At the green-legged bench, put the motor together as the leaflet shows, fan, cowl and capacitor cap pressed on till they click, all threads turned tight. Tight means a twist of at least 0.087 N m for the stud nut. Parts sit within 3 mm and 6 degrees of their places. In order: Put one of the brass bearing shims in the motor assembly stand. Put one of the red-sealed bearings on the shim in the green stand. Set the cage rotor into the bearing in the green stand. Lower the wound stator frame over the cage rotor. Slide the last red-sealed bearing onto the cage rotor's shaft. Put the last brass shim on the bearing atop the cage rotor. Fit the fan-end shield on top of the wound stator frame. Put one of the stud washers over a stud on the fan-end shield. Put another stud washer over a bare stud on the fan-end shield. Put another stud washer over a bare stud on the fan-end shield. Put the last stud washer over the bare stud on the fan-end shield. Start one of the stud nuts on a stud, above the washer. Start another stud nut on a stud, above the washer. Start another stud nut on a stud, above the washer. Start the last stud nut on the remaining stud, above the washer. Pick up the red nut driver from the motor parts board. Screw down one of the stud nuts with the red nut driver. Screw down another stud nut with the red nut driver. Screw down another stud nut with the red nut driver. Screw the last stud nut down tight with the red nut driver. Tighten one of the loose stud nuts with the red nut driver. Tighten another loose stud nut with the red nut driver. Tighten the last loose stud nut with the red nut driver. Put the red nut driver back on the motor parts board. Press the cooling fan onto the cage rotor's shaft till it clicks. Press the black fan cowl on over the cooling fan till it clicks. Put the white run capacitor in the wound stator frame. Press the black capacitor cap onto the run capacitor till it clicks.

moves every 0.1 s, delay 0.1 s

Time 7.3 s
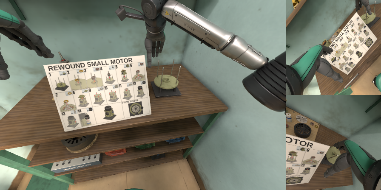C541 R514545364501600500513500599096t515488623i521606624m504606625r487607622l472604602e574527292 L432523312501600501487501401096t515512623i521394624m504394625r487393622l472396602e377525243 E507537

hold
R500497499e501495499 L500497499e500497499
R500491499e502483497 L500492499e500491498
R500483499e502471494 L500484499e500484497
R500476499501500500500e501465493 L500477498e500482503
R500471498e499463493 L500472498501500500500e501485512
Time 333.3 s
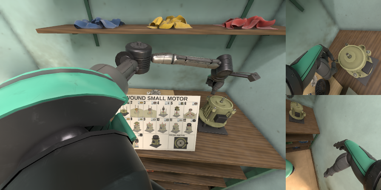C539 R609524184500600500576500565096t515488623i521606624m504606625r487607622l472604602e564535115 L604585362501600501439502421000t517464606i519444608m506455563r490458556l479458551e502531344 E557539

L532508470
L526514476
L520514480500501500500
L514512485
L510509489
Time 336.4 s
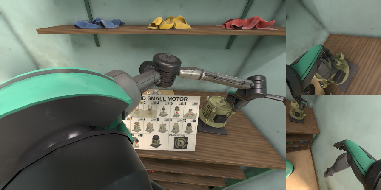C539 R609524184500600500576500565096t515488623i521606624m504606625r487607622l472604602e564536115 L624597344501600501438502422000t517464606i519444608m506455563r490458556l479458551e523537333 E557539

Lm500501503r500500502l500501502
L500501499m500501504r500501503
L500501500500501500500t501498499l501501502
L500501500500507500500
L501501500500515500500
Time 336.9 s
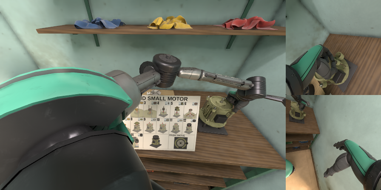C539 R609524184500600500576500565096t515488623i521606624m504606625r487607622l472604602e564536115 L624598344502600501438502422000t517464606i519444608m506456566r490458559l478459553e523538333 E557539

L501500500500519500500
L501500500500520500500
L501500500500520500500t500497499
L501500500499518500500
L500500500499512499500
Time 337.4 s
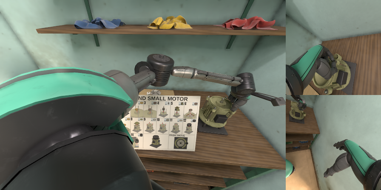C539 R609524184500600500576500565096t515488623i521606624m504606625r487607622l472604602e564536115 L624598344502600501415502447000t518465606i519444607m506456567r490458560l479460554e518539336 E557539

Li500501500
Lm500500501
Lt500498499r500500501
hold
Lt500499500i500501500r500501500
Lt500501500i500499500m500500499r500500499
Lt500502500i500498500
Lt500503500i500497500
Li499497500m500500501
Li499497500m500500504r500500502l500500502
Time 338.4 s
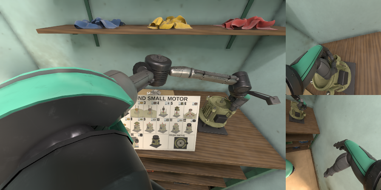C539 R609524184500600500576500565096t515488623i521606624m504606625r487607622l472604602e564536115 L624598344502600500412502453002t518466606i519442608m507456566r490459560l479460554e516540337 E557539

Lm500500506r500502503l500501504
Lm500500502r500502504
Lm500500502l500501503
Lm500500502r500500502
L500496500r500500502l500500501
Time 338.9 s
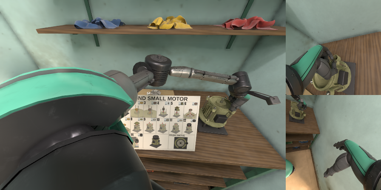C539 R609524184500600500576500565096t515488623i521606624m504606625r487607622l472604602e564536115 L624598344503600500412502453005t518467606i518439608m507456571r490461564l478461558e516540337 E557539

L500492500500500501500m500500502e500493500
L500489500m500500502r500499502e500491500
L500490500l501500501
L500489500
L500492500
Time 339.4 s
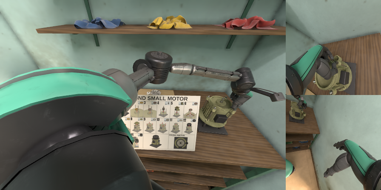C539 R609524184500600500576500565096t515488623i521606624m504606625r487607622l472604602e564536116 L624594344502600500412502453005t518467606i518439608m507457574r490460566l479461559e517537337 E557539

L500495500
L500498500
hold
hold
Le499496500
Le502489499
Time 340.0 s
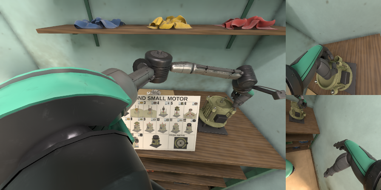C539 R609524184500600500576500565096t515488623i521606624m504606625r487607622l472604602e564535115 L624592344502600500412502453005t518467606i518439608m507457574r490460566l479461560e517536337 E557539

L500500500e503483498
Re501501500 L499500500e502481498
Re503503500 Le502483498
L499501500
hold
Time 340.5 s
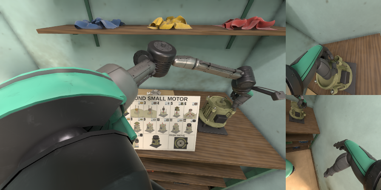C539 R609524184500600500576500565096t515488623i521606624m504606625r487607622l472604602e564536115 L624592344502600500412502453005t518467606i518439608m507457574r490460566l479461560e518529336 E557539

hold
hold
hold
L494496504500497500500
L487491509501493500500
L479485516501489500500e483487509
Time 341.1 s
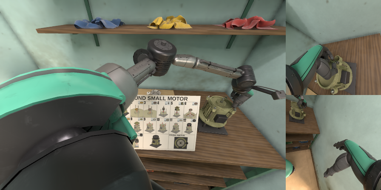C539 R609524184500600500576500565096t515488623i521606624m504606625r487607622l472604602e564536116 L623592344502600500412502452005t518467606i518439608m507457574r490460566l479461560e517528337 E557539

L473482520500486500500e479484510
L467483523500483501500
L464487524500482501500
L464494524501481501500
L464500524501480501500
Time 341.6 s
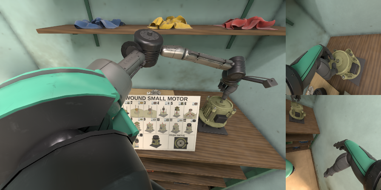C539 R609524184500600500576500565096t515488623i521606624m504606625r487607622l472604602e564536115 L609584354502600501427502432005t518467606i518439608m507457574r490460566l479461560e506522342 E557539

L463505523500480501500e479497507
L463506523500481501500
L463507522500481501500
L463507521500481502500
L462508520500480502500
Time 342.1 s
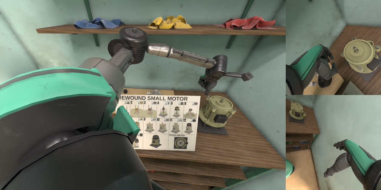C539 R609524184500600500576500565096t515488623i521606624m504606625r487607622l472604602e564536115 L592585365501600502451502413005t518467606i518439608m507457574r490460566l479461560e494521346 E557539

L463509519501480501500e482502504
L463512519501481501500e484501503
L463513518500481501500
L462515517500481501500
L462516516500481501500
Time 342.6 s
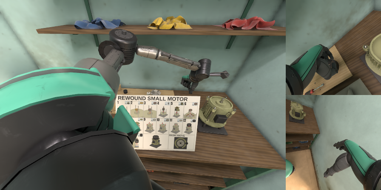C539 R609525184500600500576500565096t515488623i521606624m504606625r487607622l472604602e564536115 L571591376499600502487502401005t518467606i518439608m507457574r490460566l479461560e485523348 E557539

L463516516500481502500
L463515515500480502500
L463515514500480501500
L462515514500481501500e488505501
Re501500500 L462516513500481501500e486503500
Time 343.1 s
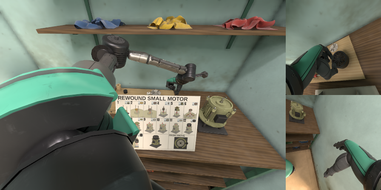C539 R609524184500600500576500565096t515488623i521606624m504606625r487607622l472604602e564536115 L552599383496600501521502402005t518467606i518439608m507457574r490460566l479461560e477527349 E557539

L462516513500481501500
L462518512500480501500
L463516511500480501500
L462518510499481501500
L462519509499481501500
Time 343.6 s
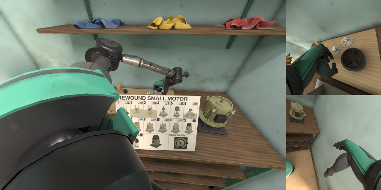C539 R609524184500600500576500565096t515488623i521606624m504606625r487607622l472604602e564535115 L534607389495600500550502413005t518467606i518439608m507457574r490460566l479461560e471530349 E557539

L462520508500481501500
L462521508500481501500
L461521507500481501500
L461521507500480500500
L462521506500481500500
